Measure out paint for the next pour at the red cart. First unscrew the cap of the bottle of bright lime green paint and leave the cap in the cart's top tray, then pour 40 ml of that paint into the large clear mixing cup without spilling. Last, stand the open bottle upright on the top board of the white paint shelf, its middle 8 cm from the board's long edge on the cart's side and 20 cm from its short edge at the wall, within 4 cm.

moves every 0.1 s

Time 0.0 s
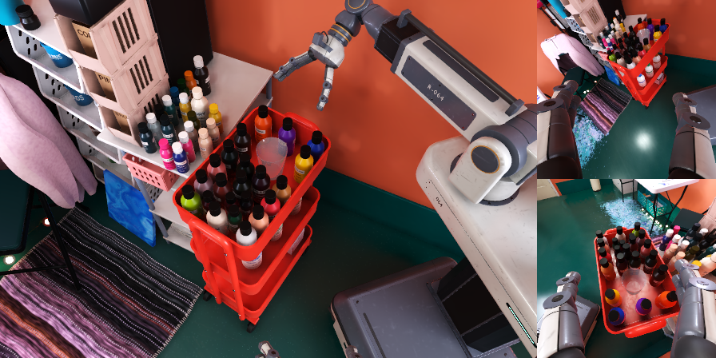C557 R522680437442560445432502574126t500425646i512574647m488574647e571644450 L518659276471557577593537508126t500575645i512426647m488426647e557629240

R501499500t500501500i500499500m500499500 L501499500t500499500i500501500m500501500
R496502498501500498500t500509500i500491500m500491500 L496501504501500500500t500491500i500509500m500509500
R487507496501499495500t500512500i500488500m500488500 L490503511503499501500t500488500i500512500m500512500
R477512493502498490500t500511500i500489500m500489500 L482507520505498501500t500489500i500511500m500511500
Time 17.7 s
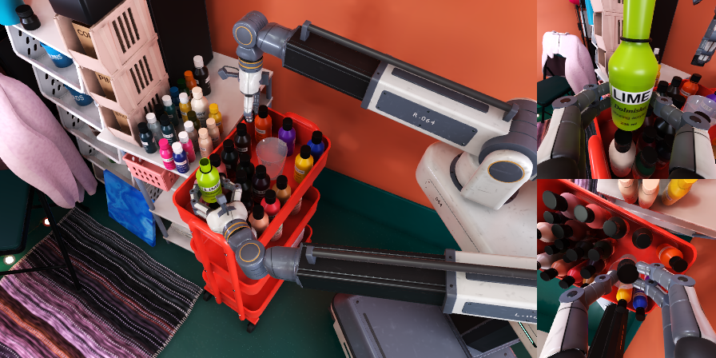C557 R490702437497599488522513597017t500482645i512520646m488514645e515641432 L466706380453521586588500548047t500537645i512474647m488474646e518686321

R513517514498541497500
R510512510498532497500
R506505505499518498500
R503501501500506500500
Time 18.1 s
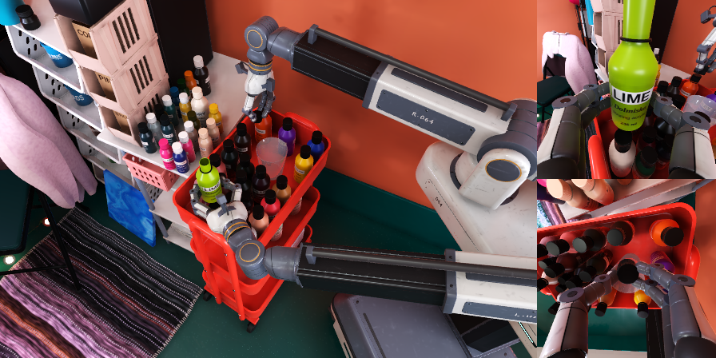C557 R494708442495599487564513576017t500482645i512520646m488514645e519647436 L466706380453521586588500548047t500537645i512474647m488474646e518686321

hold
R501498499500500500500
hold
hold
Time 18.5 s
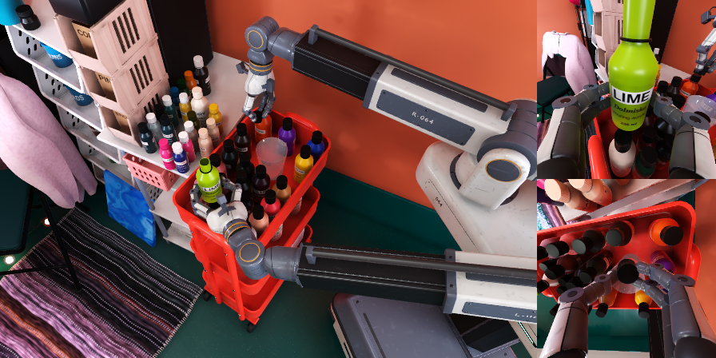C557 R494708442494599487565514575017t500482645i512520646m488514645e519647436 L466706380453521586588500548047t500537645i512474647m488474646e518686322

R500509498
R499521497
R500530496 Li500527490
R502536496
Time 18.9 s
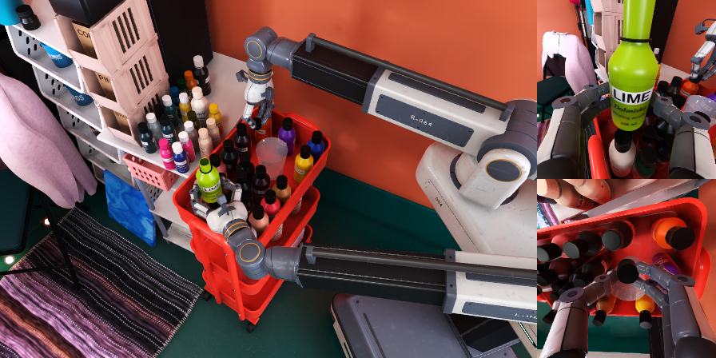C557 R494716441495599487565514575017t500482645i512520646m488514645e519654436 L466706380453521586588500548047t500537645i512474647m488474646e518686321

R502538496
R502538496
R503538496
R503538497
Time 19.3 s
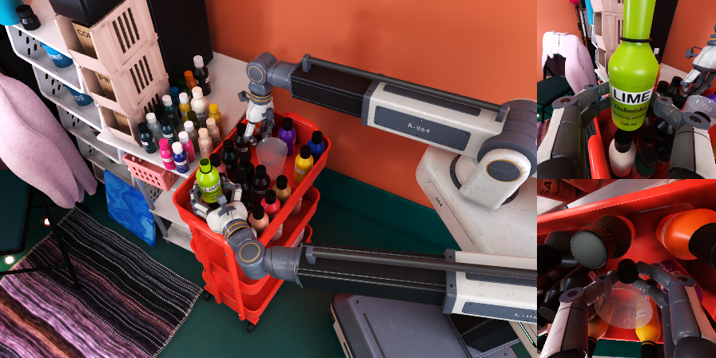C557 R494734439495599487565514575017t500482645i512520646m488514645e519669434 L466706380453521586588500548047t500537645i512474646m488474646e518686321

R502535497
R502531497
R502523498
R502515498
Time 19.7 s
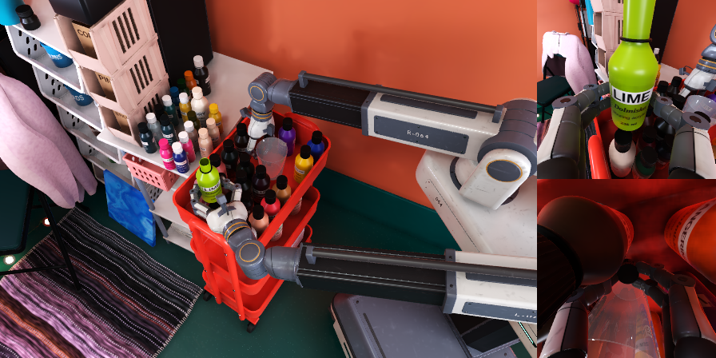C557 R495748438495599487565514575017t500482645i512520646m488514645e519681434 L466706380453521586588500548047t500537645i512474646m488474646e518686321

R502507498
R501501499
hold
hold
Rt500522490i500478491m500486494
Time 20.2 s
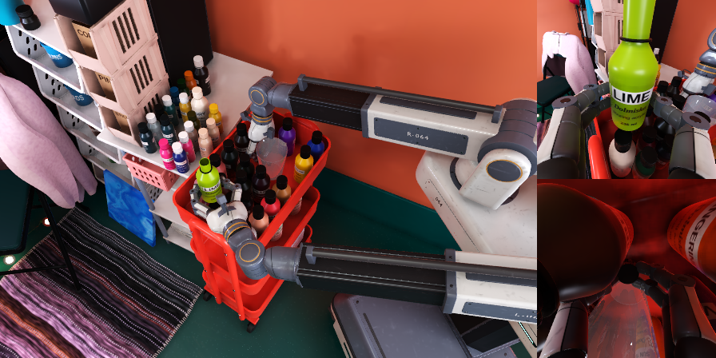C557 R495751438495599487565514575017t500482645i512520646m488514645e519682434 L466706380453521586588500548047t500537645i512474646m488474646e518686322

R501499500500501500500t500508498i500492498m500495499
Rt500499500i500501500m500501500
R501498499t500498500i500502500m500502500
Rt500498499i500503499m500503499
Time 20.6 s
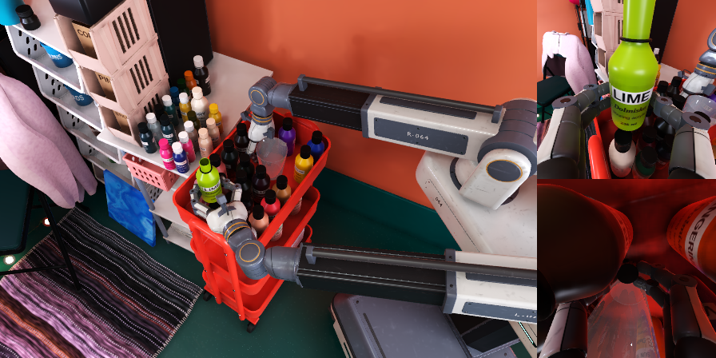C557 R495751438495599487565514575023t500479645i512522646m488516646e519683434 L466706380453521586588500548047t500537645i512474646m488474646e518686322

Rt500497500i500504500m500504500
Rt500495499i500505500m500508500
Rt500496500m500507501
Ri500500501
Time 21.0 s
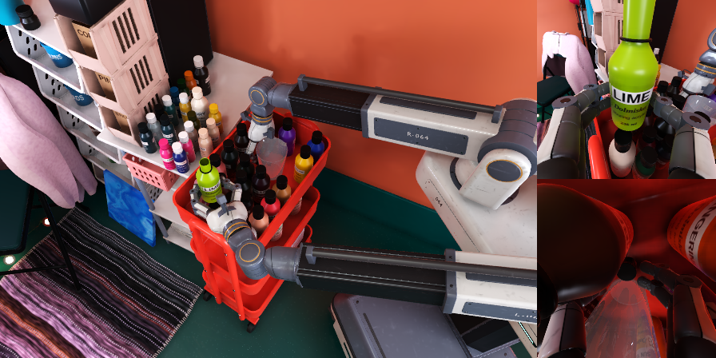C557 R495751438495599487565514575033t500475645i512526646m488523646e519683434 L466706380453521586588500548047t500537645i512474646m488474646e518686322

hold
R501497500
R501491500
R501483501
R500472501
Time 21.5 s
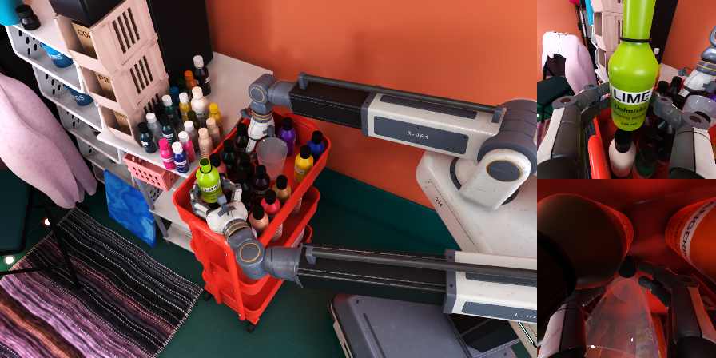C557 R495747438494599487565514575033t500474645i512525647m488524646e519680434 L466706380453521586588500548047t500537645i512474646m488474646e518686322

R500464502
R500458502
R500455503
R499453503
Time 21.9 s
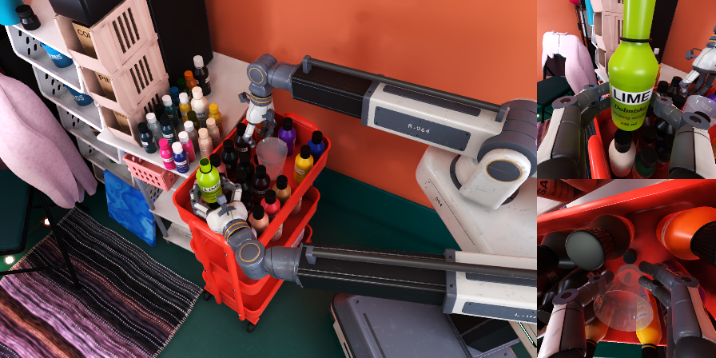C557 R494731440494599487565513574033t500474645i512525647m488524646e519666435 L466706380453521586588500548047t500537645i512474646m488474646e518686322

R499453503
R499454503
R500457503
R500473501
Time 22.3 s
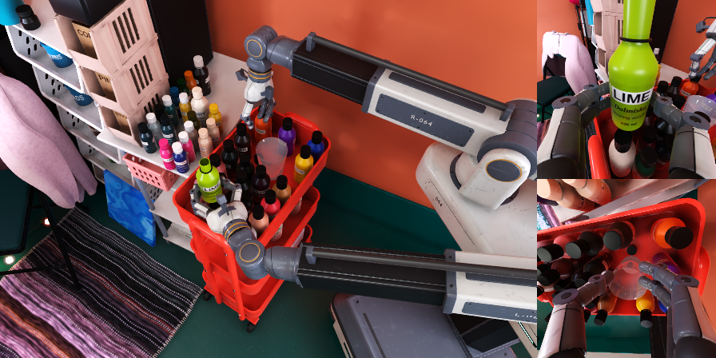C557 R494711441494599487565513574033t500474645i512525647m488524646e519650436 L466706380453521586588500548047t500537645i512474646m488474646e518686321

R501490500
R501498499
hold
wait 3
R501499499
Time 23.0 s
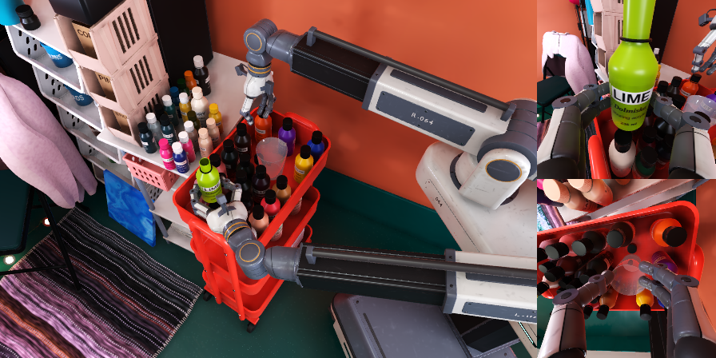C557 R493709441495599487565513574033t500474645i512525647m488524646e518648436 L466706380453521586588500548047t500537645i512474646m488474646e518686322

hold
R501498499
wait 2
R497501506507500504500t500491501i500509500m500509500 L508498506501501499500
R492504513513501507500t500483501i500517500m500518500 L516498514501501497500
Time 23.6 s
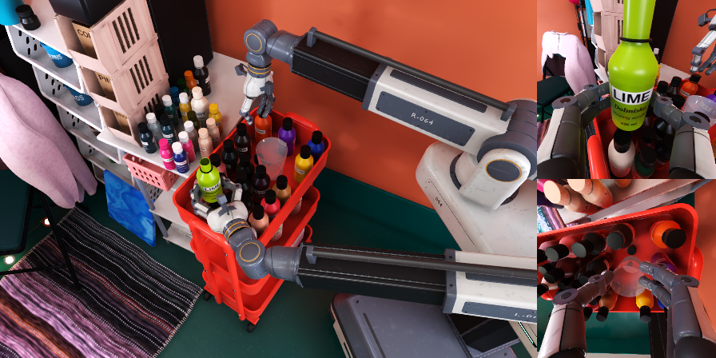C557 R493710443492599491565512575036t500473645i512526647m488526647e519648435 L467706381453521586588500548047t500537645i512474646m488474646e518686322

R491503516515502508500t500476500i500524500m500524500 L523498521501501496500
R492500515515501508500t500479500i500521500m500521500 L528498526500501496500
R495499509510500505500 L531498529500502495500
R499499503504500502500 L532498530501502495500
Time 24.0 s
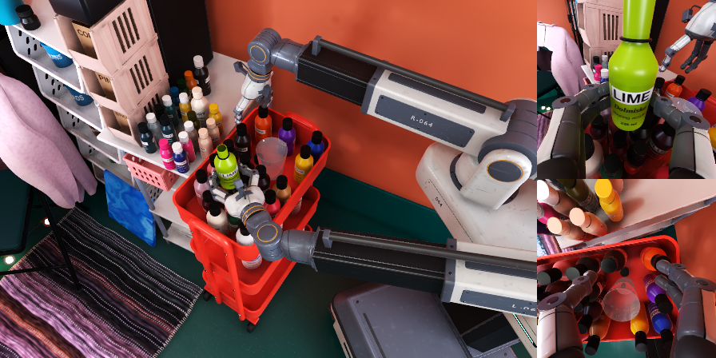C557 R489711449483598510565504576085t500448646i512551647m488550647e521650430 L478706392456524587588494546047t500537645i512474646m488474646e527684331

L532498530502502494500
R501498499 L532498530501502494500
L532498529501502493500
L532498529502502492500
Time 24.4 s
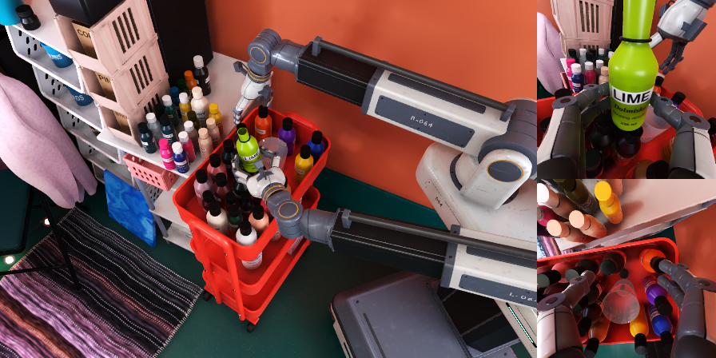C557 R488711449483598511565503576089t500446646i512552647m488552647e521650430 L492706405461526588589484544047t500537645i512474646m488474646e537683341

L533498529502502492500
L533498528501502491500
L533498528502501491500
L533498528502501490500
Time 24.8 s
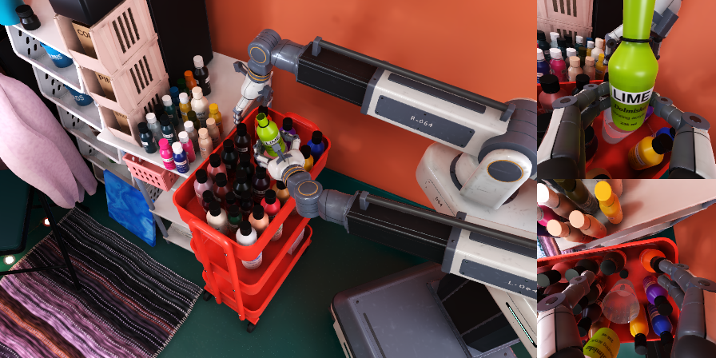C557 R488711449483598511565503576089t500446646i512552647m488552647e521650430 L506706418466529590586472541047t500537645i512474646m488474646e547681350

L534498528502502489500
L533498526502502487500
L528499517503501483500
L522499508504501478500
